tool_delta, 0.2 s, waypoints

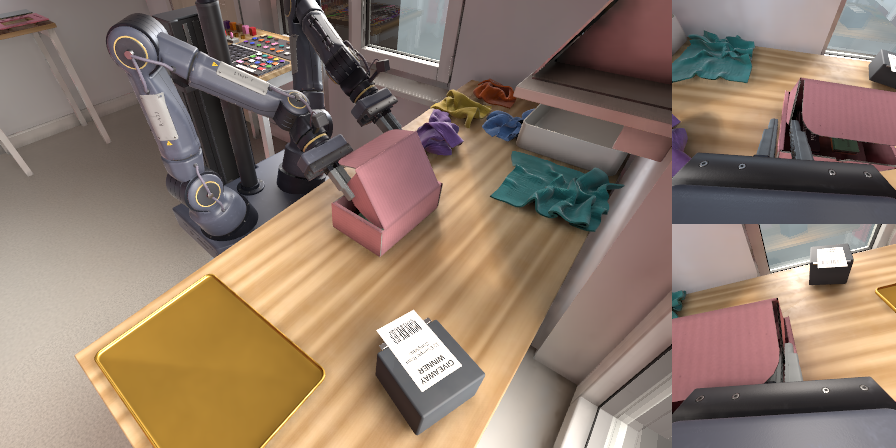R 17 490 620, 56 56 -60, -76 6 -65, 2. L 138 460 795, 59 58 -56, -67 -4 -75, 16. Base. Camera 606, -2 68 73, 100 3 0

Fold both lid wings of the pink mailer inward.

R500500500500500500498 L517475493492491518538 B500500500
